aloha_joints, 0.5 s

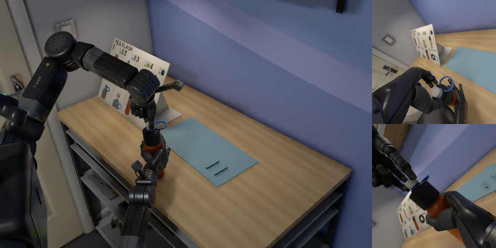R joints 36 -12 -60 78 -162 8 -90, 415 333 116, -17 99 3, 98 16 12, 25, tips 25 39 122, 20 100 125, 3 59 122, -15 65 123, -31 111 98. L joints 137 42 -123 108 97 -109 139, 429 298 223, -1 0 -100, -7 -100 0, 37, tips 15 -21 124, 24 -73 126, 6 -73 125, -10 -40 66, -21 -39 59. Torso joints 265. Base. Camera 277 -698 900, 22 79 -57, 95 -31 -6
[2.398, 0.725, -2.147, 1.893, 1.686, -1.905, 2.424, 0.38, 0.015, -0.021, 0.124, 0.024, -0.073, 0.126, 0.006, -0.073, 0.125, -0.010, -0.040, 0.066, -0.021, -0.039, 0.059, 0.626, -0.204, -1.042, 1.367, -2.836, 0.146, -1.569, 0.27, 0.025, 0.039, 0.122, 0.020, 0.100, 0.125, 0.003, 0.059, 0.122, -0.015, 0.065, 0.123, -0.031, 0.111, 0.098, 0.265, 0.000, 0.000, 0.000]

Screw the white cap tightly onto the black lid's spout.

[2.381, 0.701, -2.149, 1.853, 1.731, -1.936, 2.513, 0.38, 0.015, -0.021, 0.124, 0.024, -0.072, 0.126, 0.006, -0.073, 0.125, -0.010, -0.040, 0.066, -0.021, -0.039, 0.059, 0.627, -0.203, -1.042, 1.369, -2.836, 0.150, -1.569, 0.11, 0.023, 0.069, 0.109, 0.021, 0.097, 0.126, 0.004, 0.050, 0.119, -0.013, 0.057, 0.121, -0.031, 0.111, 0.098, 0.265, 0.000, 0.000, 0.000]
